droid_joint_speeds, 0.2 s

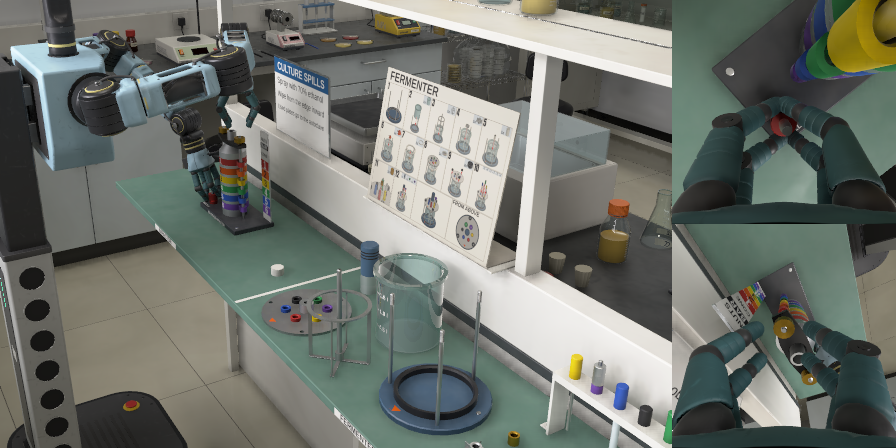R joints 101 11 -92 80 -79 92 93, 480 11 293, 0 0 -100, -91 42 0, 36, tips 18 -26 131, 19 26 131, -19 26 131, -19 -26 131. L joints 88 49 -125 106 -106 36 -64, 451 159 40, 18 -28 -94, -62 -77 11, 0, tips 20 1 129, 19 -7 131, -19 -1 129, -19 7 131. Torso joints 758. Base. Camera -371 -1920 925, 47 79 -41, 86 -51 0

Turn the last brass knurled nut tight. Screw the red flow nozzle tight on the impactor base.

[0.02, -0.02, 0.09, -0.02, -0.02, 0.12, -1.35, 0.67, 0.000, 0.000, 0.000, 0.000, 0.000, 0.000, 0.000, 0.000, 0.000, 0.000, 0.000, 0.000, 0.00, 0.00, 0.00, 0.00, 0.00, 0.00, 0.00, 1.00, 0.000, 0.000, 0.000, 0.000, 0.000, 0.000, 0.000, 0.000, 0.000, 0.000, 0.000, 0.000, 0.000, 0.000, 0.000, 0.00]
